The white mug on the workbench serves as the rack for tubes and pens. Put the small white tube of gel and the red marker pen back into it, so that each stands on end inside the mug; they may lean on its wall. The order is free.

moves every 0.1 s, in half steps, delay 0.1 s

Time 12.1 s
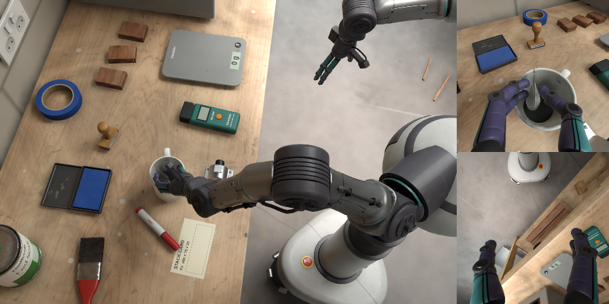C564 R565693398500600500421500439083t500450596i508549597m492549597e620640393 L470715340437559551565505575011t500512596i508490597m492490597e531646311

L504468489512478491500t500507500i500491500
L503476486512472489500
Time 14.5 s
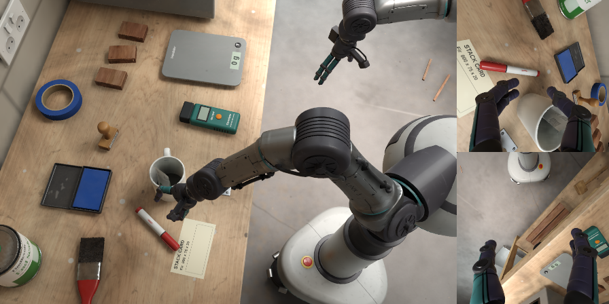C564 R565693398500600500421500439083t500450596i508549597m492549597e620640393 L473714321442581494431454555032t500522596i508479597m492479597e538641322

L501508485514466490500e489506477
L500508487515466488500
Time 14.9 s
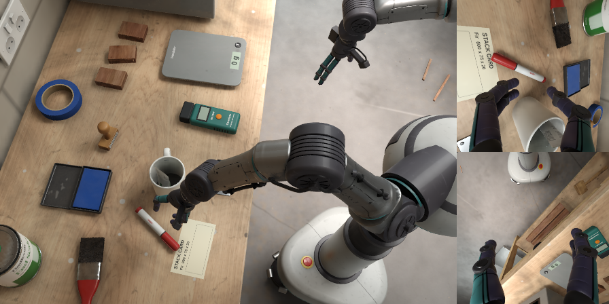C564 R565693398500600500421500439083t500450596i508549597m492549597e620640393 L473716318451587490416456530032t500522596i508479597m492479597e535642316

L502510488515466488500
L500510487515466488500e485514469
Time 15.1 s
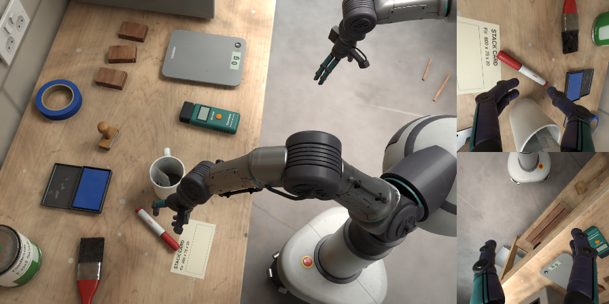C564 R565693398500600500421500439083t500450596i508549597m492549597e620640393 L473717317456589489411458518032t500522596i508479597m492479597e534643314

L500510487513466488500e486516468
L500510487515468488500
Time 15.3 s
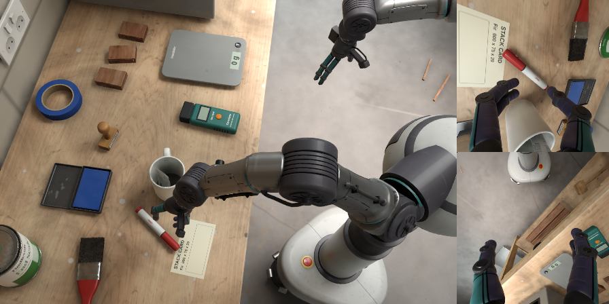C564 R565693398500600500421500439083t500450596i508549597m492549597e620640393 L474719315462592489408462503032t500522596i508479597m492479597e533644311

L502510488515468488500e487516472
L502510488515466488500
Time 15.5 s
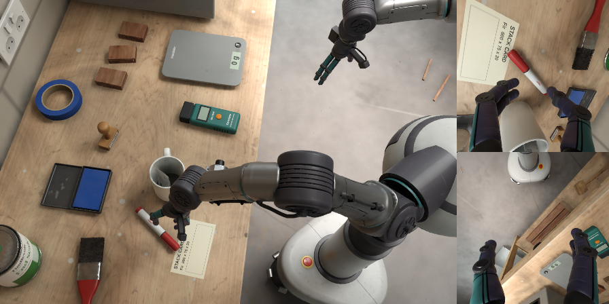C564 R565693398500600500421500439083t500450596i508549597m492549597e620640393 L474720314467594490406466490032t500522596i508479597m492479597e531646308

L500510487515466488500
L500512487515468488500e488522475
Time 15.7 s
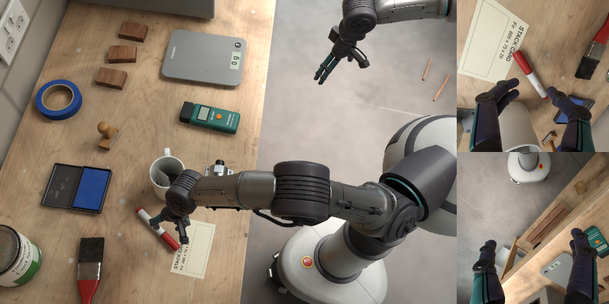C564 R565693398500600500421500439083t500450596i508549597m492549597e620640393 L474721313473596491407471476032t500522596i508479597m492479597e530648305

L501512490515468488500e488524473
L501512490515466488500e490522475
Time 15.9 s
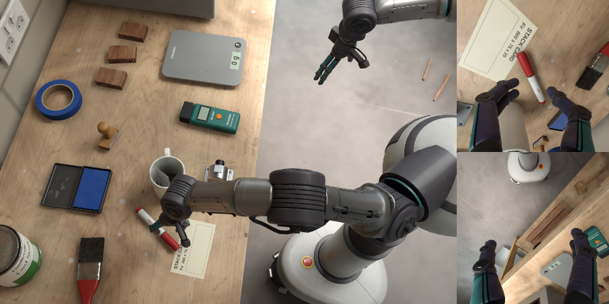C564 R565693398500600500421500439083t500450596i508549597m492549597e620640393 L474722312478597493410477463032t500522596i508479597m492479597e529650303

L501512490515468488500e490524475
L501510490512472489500e491522478
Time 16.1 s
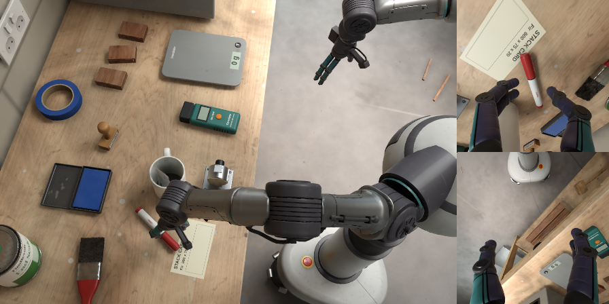C564 R565693398500600500421500439083t500450596i508549597m492549597e620640393 L474724311483599497414484451032t500522596i508479597m492479597e528653300

L501508492510476491500
L500508494509480493500
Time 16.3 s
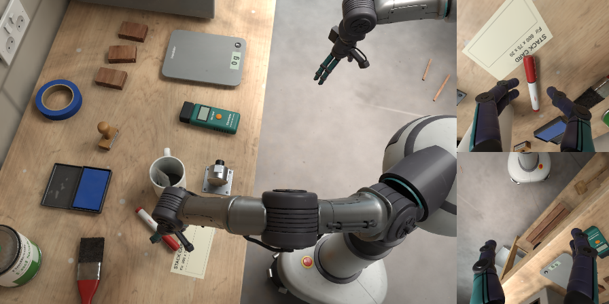C564 R565693398500600500421500439083t500450596i508549597m492549597e620640393 L474725309488599500420490441032t500522596i508479597m492479597e527655297

L500508494509482493500
L500506494506484494500e497516484
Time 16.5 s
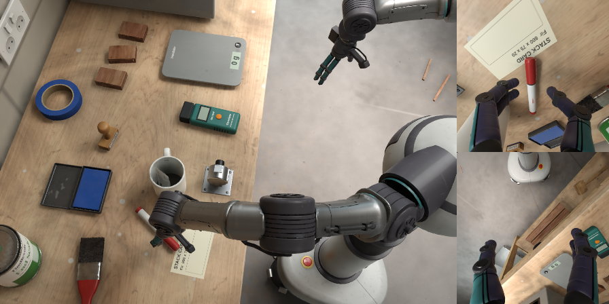C564 R565693398500600500421500439083t500450596i508549597m492549597e620640393 L474726309490600502425494435032t500522596i508479597m492479597e526657296

L502506494506484496500
L501504496503490497500
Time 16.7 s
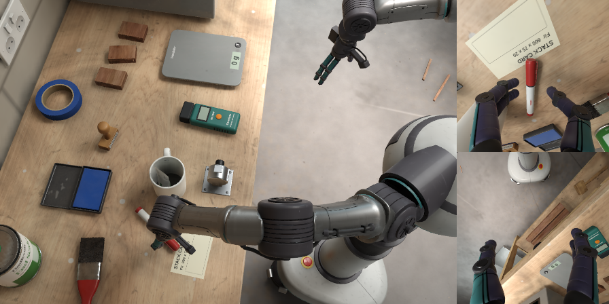C564 R565693398500600500421500439083t500450596i508549597m492549597e620640393 L474727308493600505429498430032t500522596i508479597m492479597e526658295

hold
hold
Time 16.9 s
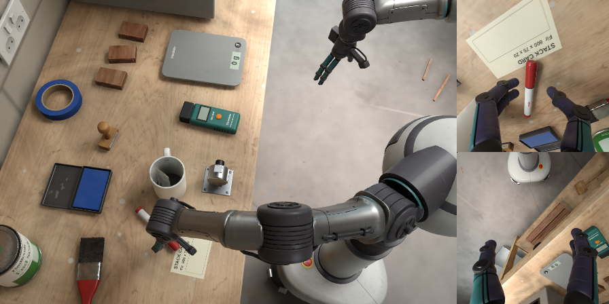C564 R565693398500600500421500439083t500450596i508549597m492549597e620640393 L475727308494600506432500427032t500522596i508479597m492479597e526659294

hold
L501510503502500501500t500497500i500503500m500503500
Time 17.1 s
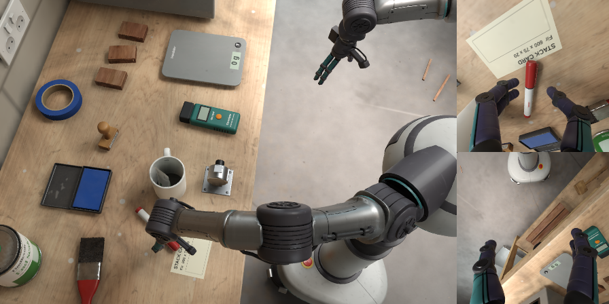C564 R565693398500600500421500439083t500450596i508549597m492549597e620640393 L475727308494600506432500427032t500522596i508479597m492479597e525659294

L503524503t500496499
L503538503t500499500i500501500m500501500
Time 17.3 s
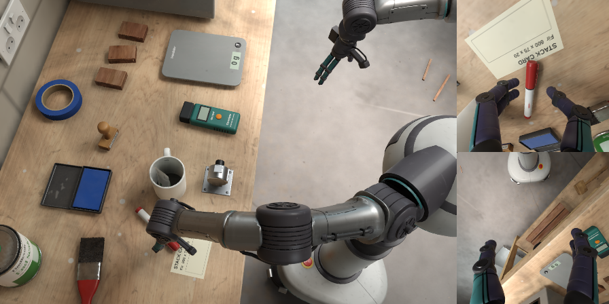C564 R565693398500600500421500439083t500450596i508549597m492549597e620640393 L475729308494600507432500427030t500521596i508480597m492480597e525660294

L501548504t500497501i500503500m500503500
L501542504t500496501i500505500m500505500e489528496
